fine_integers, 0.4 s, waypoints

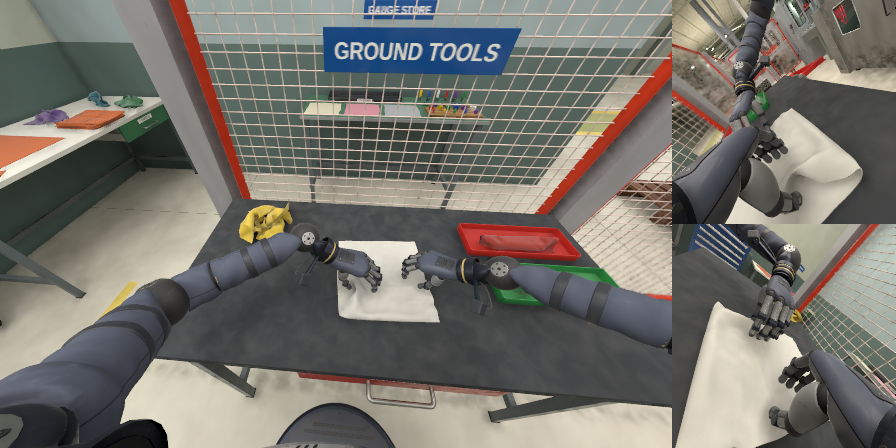R 494 -189 873, 14 25 -96, 46 84 29, 35, tips 15 23 124, 21 72 125, 4 73 125, -13 72 122, -27 74 109. L 458 -35 876, -2 -27 -96, 11 96 -27, 56, tips 15 -11 125, 21 -82 125, 4 -83 125, -13 -83 121, -28 -85 109. Base. Head 5 45. Camera 130 7 1449, 70 6 -71, 9 -100 0
49353,-18881,87312,7558,29369,4370,3493,1525,2258,12409,2066,7250,12520,427,7252,12519,-1278,7245,12193,-2742,7447,10930,45776,-3540,87562,-1781,-30983,4256,5606,1458,-1149,12473,2110,-8245,12528,388,-8264,12533,-1255,-8290,12141,-2773,-8454,10911,0,0,0,865,7858

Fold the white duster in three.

49368,-18847,87047,7557,29387,4404,3781,1522,2042,12425,2064,7245,12522,452,7296,12513,-1276,7249,12190,-2745,7452,10929,45925,-2827,87342,-1761,-30892,4390,5636,1511,-1125,12495,2111,-8240,12531,417,-8311,12489,-1313,-8241,12216,-2765,-8459,10907,1,0,-1,860,7858
